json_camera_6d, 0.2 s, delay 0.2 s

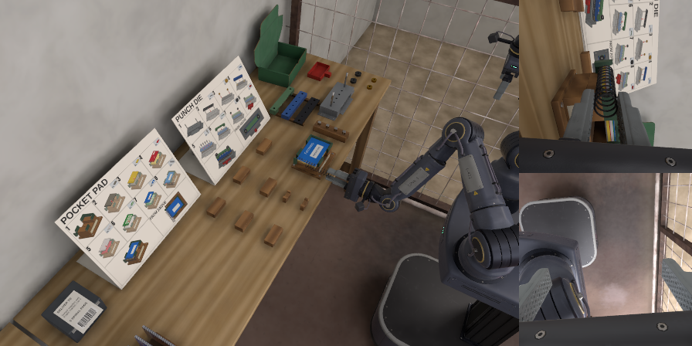R 791 -286 1341, 0 64 77, 50 -66 56, 110. L 254 6 1468, -86 -39 32, 9 -75 -66, 22. Base. Camera 1196, 0 -64 -77
{"right": {"position": [0.791, -0.286, 1.341], "rotation": [-0.864, -0.386, 0.323, 0.503, -0.662, 0.555], "gripper": 0.110}, "left": {"position": [0.254, 0.006, 1.468], "rotation": [-0.496, 0.537, -0.682, 0.091, -0.749, -0.656], "gripper": 0.022}, "base": [0.000, 0.000, 0.000]}

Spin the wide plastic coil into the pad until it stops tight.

{"right": {"position": [0.791, -0.286, 1.341], "rotation": [-0.864, -0.385, 0.323, 0.503, -0.662, 0.555], "gripper": 0.110}, "left": {"position": [0.253, 0.006, 1.469], "rotation": [-0.221, -0.287, -0.932, 0.452, -0.877, 0.163], "gripper": 0.020}, "base": [0.000, 0.000, 0.000]}
